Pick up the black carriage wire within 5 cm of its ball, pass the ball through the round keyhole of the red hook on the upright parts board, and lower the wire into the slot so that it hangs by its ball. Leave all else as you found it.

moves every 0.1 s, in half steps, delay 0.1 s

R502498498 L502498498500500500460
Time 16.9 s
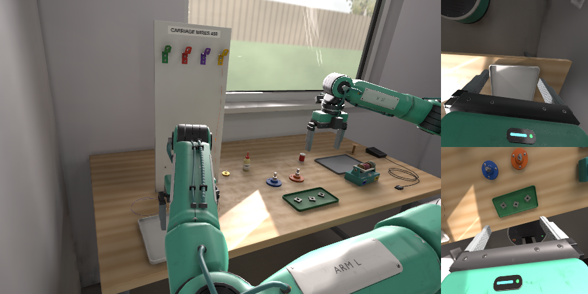C523 R596586464501600500595499533110e686550467 L488610384499600500405499468110e505574293

L506502510500502500460
L514510530500506500460
R504498500 L522518556500512500460
L528526578500518500460
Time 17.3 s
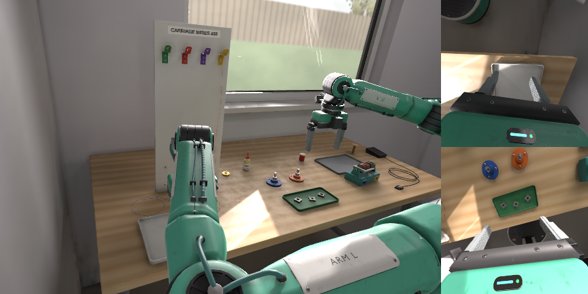C523 R596586464501600500595499532110e686550467 L491612391500600500404500472049e503570299

L530530588500520500469
Re496500498 L532532590502520500500e480426588
L532534590502520500500e486418596
L530532588502520500500e494418606
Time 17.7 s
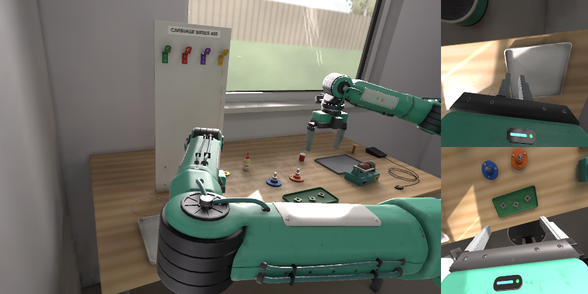C523 R596586464501600500595499532110e686550467 L497620411500600500401499487018e499555317

L532538588502522500500e502424616
L528540588502522500500e510434620
L528540582502524500500e516448618
L526540574502524500500e520462608
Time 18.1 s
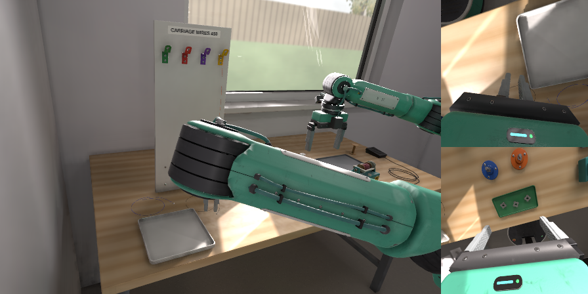C523 R596586464501600500595499533110e686550467 L504630429500600499400500504018e501540342

L520534556502522500500e518480586
L512526536502518500500e516486564
L508516520502512500500e512490542
hold
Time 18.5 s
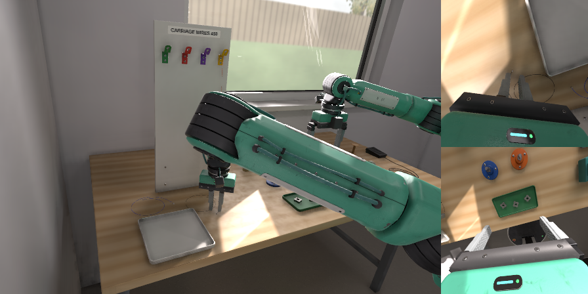C523 R596586464501600500595499532110e686550467 L507636439500600500402500517018e505536356

hold
hold
hold
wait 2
L504494498
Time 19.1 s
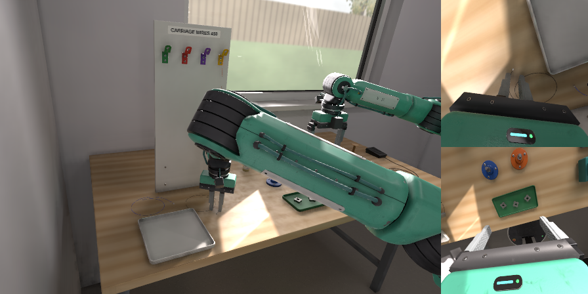C523 R596586464501600500595499532110e686550467 L507636439500600500402500518018e505536356

hold
hold
hold
hold
L506498502
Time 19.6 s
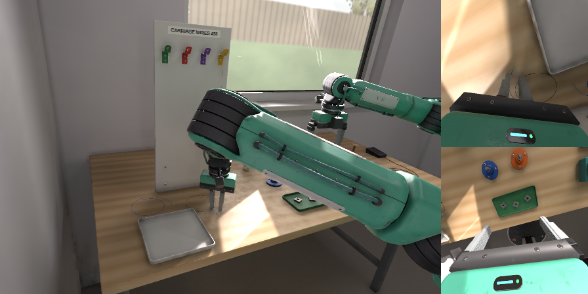C523 R596586464501600500595499532110e686550467 L507636439500600500402500518018e505536356

L510496504
L510496504
L510496504
L510498504500502500500
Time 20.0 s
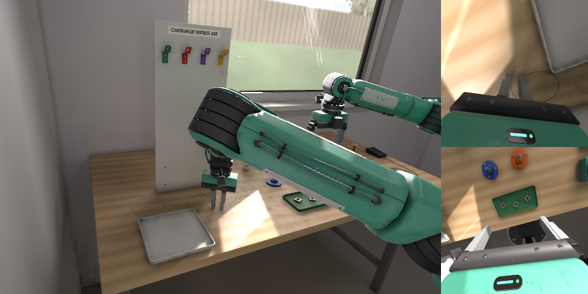C523 R596586464501600500595499533110e686550467 L509636440500600500402500518018e505535357

L510498504
L510498504
L510498504
hold
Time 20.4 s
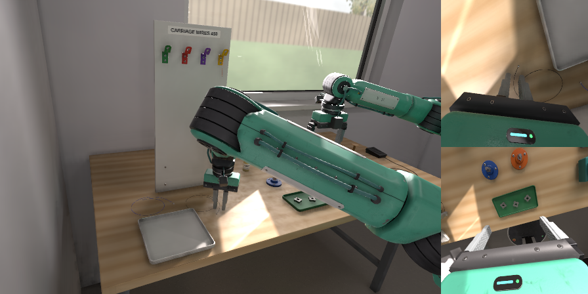C523 R596586464501600500595499532110e686550467 L511636441500600500402500519018e506535358

L502502500
L502504498
L502506498
L502506498
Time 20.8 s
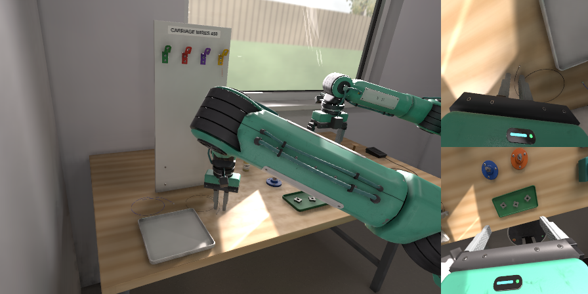C523 R596586464501600500595499532110e686550467 L511637441500600500402500519018e506536359

L502506500
L502498498
hold
hold
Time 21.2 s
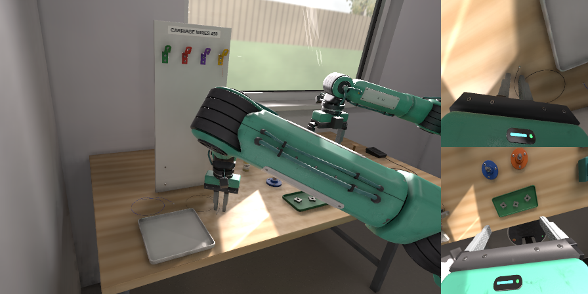C523 R596586464501600500595499532110e686550467 L511638441500600500402500519018e506536359

hold
hold
L502498500
hold
hold
L500498500
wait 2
L500500500500500502497
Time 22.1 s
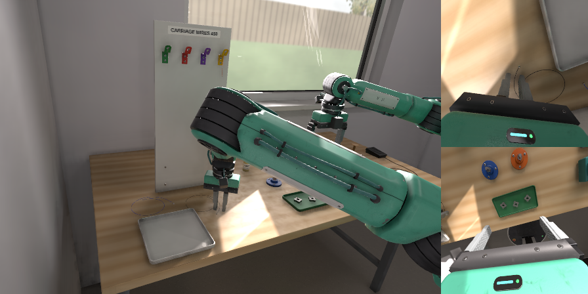C523 R596586464501600500595499532110e686550467 L511638441500600500402500519018e506536359

hold
L502500498500500500497
hold
L502500498500500500497
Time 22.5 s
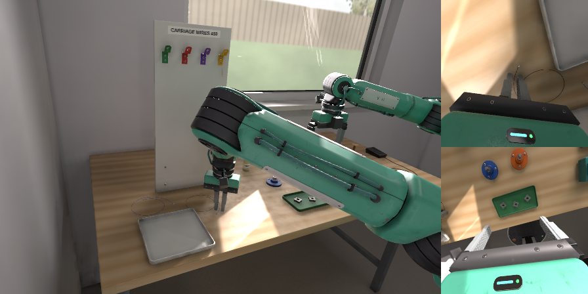C523 R596586464501600500595499532110e686550467 L510638441500600500402500519012e506536359

hold
L504500498500500500497
hold
hold
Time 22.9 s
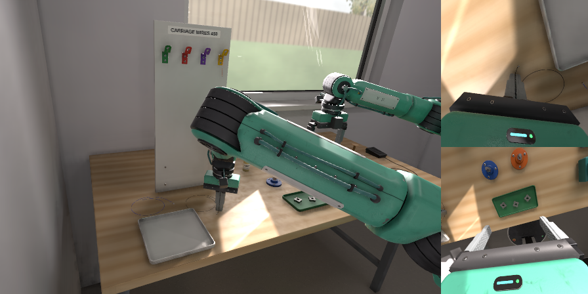C523 R596586464501600500595499532110e686550467 L510638441500600500402500518001e506536359

hold
L502476500500506500500
L500450500498514498500
L498418500498524498500
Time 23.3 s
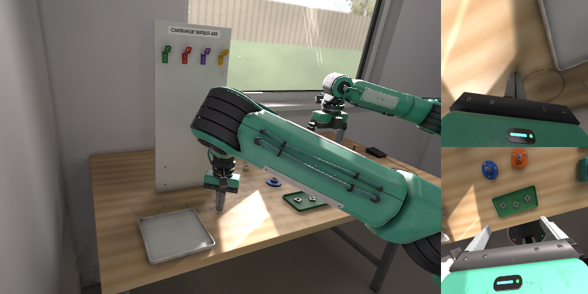C523 R596586464501600500595499533110e686550467 L510635441500600500402500522001e506534358

L496398500498534498500
L496388500496540498500
L494390500496542500500
L492390500494546500500
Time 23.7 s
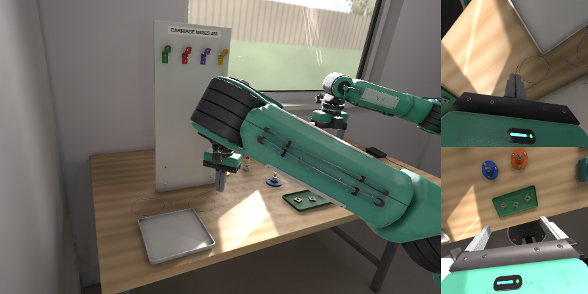C523 R596586464501600500595499532110e686550467 L509613441501600498411502546001e507528352

L490390500494548502500
L490390500494550504500
L488390500492552504500
L488392500492552506500
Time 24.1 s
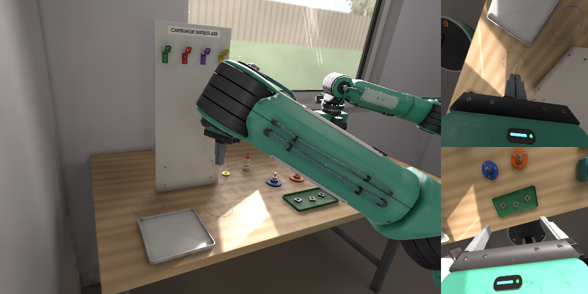C523 R596586464501600500595499532110e686550467 L506589441497600493434503575001e510521352

L486394500492554508500
L486396500492554510500
L486402502494554510500
L486406504494554512500
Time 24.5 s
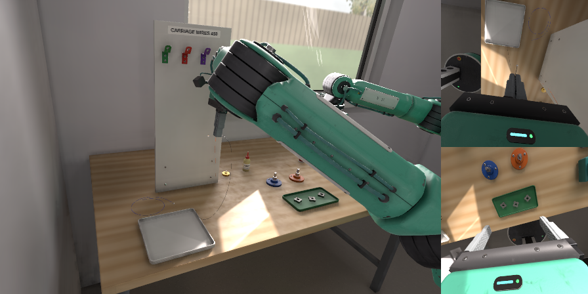C523 R596586464501600500595499532110e686550467 L503567442488599490469505595001e514514353

L484410504496554514500
L486412506498552514500
L486416508500552516500
L486420508500554518500
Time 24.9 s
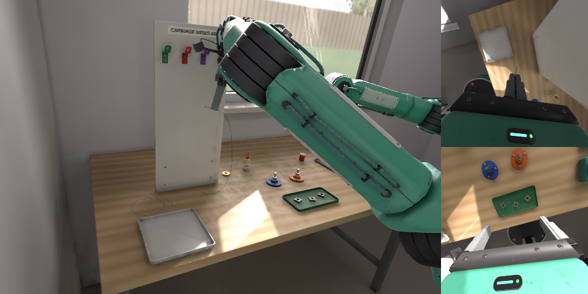C523 R596586464501600500595499532110e686550467 L499547444475597496508507599001e518508352

L488424510502554516500
L490426512504552516500
L490432512506552516500
L490434514510552516500
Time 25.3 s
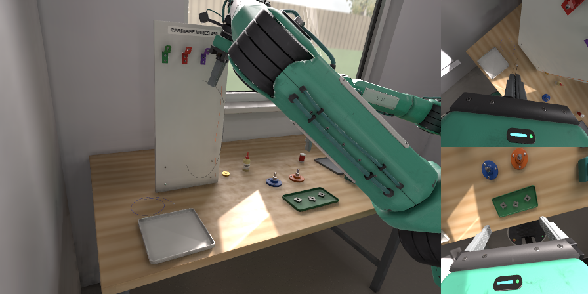C523 R596586464501600500595499532110e686550467 L496531446464593510546508588001e520505349

L492438516512552516500
L494444516512548516500
L498452514510542512500
L500464512510532508500
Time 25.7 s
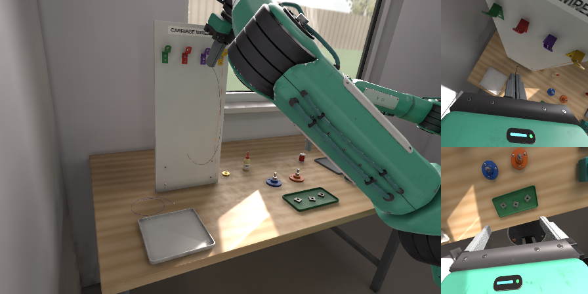C523 R596586464501600500595499532110e686550467 L494519450462587531574509566001e518505345

L500476508508520506500
L502488502504510504500
L504494500
hold
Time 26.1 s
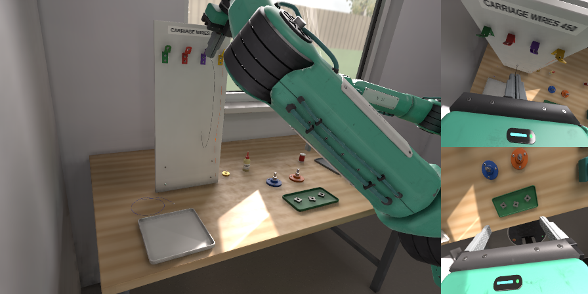C523 R596586464501600500595499532110e686550467 L494515451464584539582509556001e518506344

hold
hold
hold
L504498498
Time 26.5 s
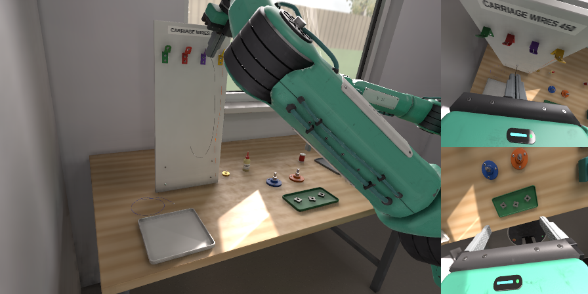C523 R596586464501600500595499532110e686550467 L494515452464584539582509556001e518506344

hold
L504498498
hold
hold
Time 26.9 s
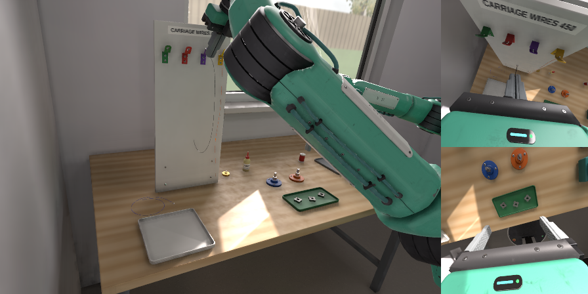C523 R596586464501600500595499532110e686550467 L494515451464584539582509556001e518506343

hold
hold
hold
hold
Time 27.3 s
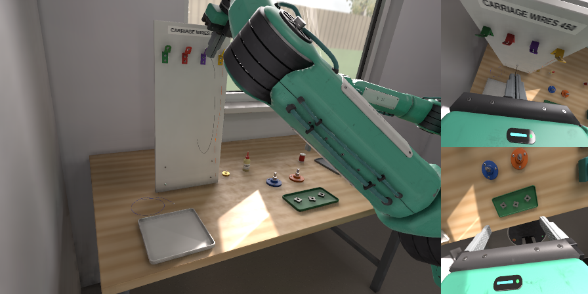C523 R596586464501600500595499532110e686550467 L494515451464584539582509556001e518506343

hold
hold
hold
hold
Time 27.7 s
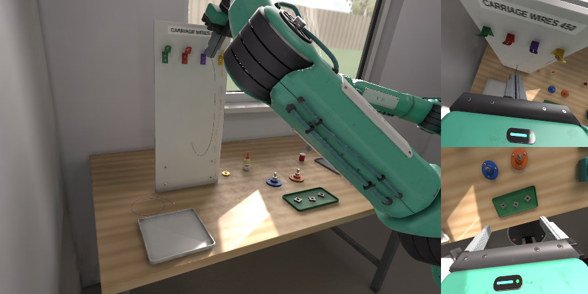C523 R596586464501600500595499532110e686550467 L494515451464584539582509556001e518506343

hold
hold
hold
hold
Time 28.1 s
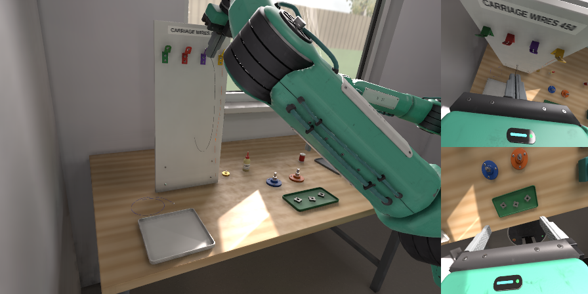C523 R596586464501600500595499532110e686550467 L494515451464584539582509556001e518506343

hold
hold
hold
hold
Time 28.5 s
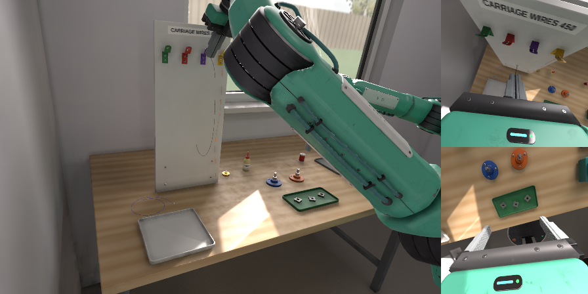C523 R596586464501600500595499532110e686550467 L494515451464584539582509556001e518506343

hold
hold
hold
hold
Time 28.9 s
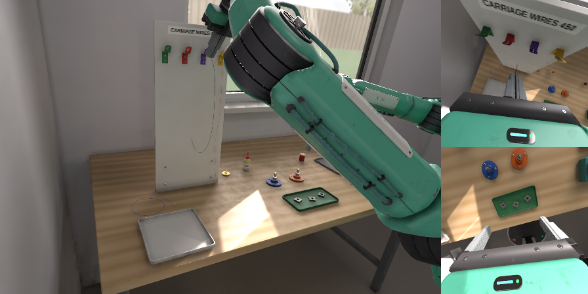C523 R596586464501600500595499532110e686550467 L494515451464584539582509556001e518506343

hold
hold
hold
hold
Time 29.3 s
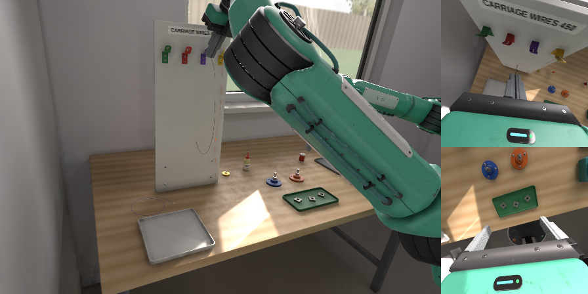C523 R596586464501600500595499532110e686550467 L494515451464584539582509556001e518506343

hold
hold
hold
hold
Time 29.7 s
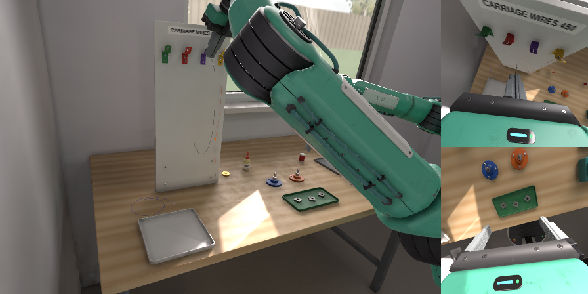C523 R596586464501600500595499532110e686550467 L494515451464584539582509556001e518506343

hold
hold
hold
hold
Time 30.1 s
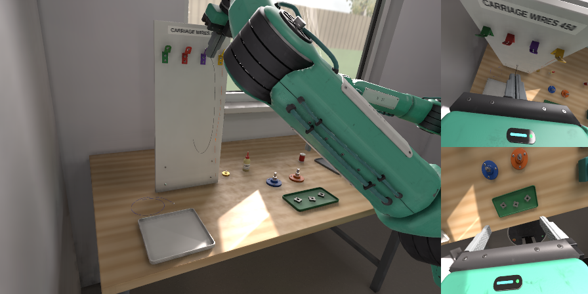C523 R596586464501600500595499532110e686550467 L494515451464584539582509556001e518506343

hold
hold
hold
hold
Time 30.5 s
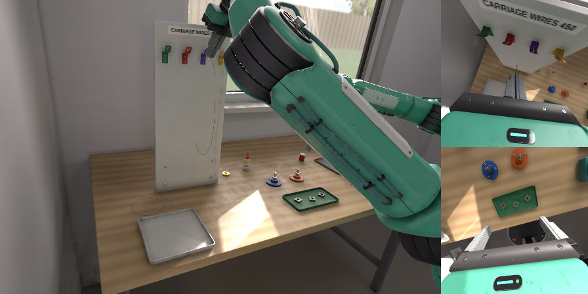C523 R596586464501600500595499532110e686550467 L494515451464584539582509556001e518506343

hold
hold
hold
hold
